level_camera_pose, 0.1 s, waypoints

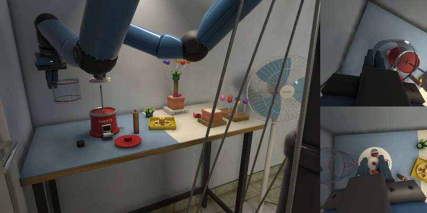R -260 104 857, -31 81 49, 84 -1 54, 27. L -420 134 769, -23 93 28, 77 0 64, 7. Camera 373, 0 28 96, 100 1 0
R435526464469581549584499554027 L395534442477593528577500564007

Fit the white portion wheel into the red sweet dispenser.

R435528465469581549584499554017 L395533442477593528577500564000
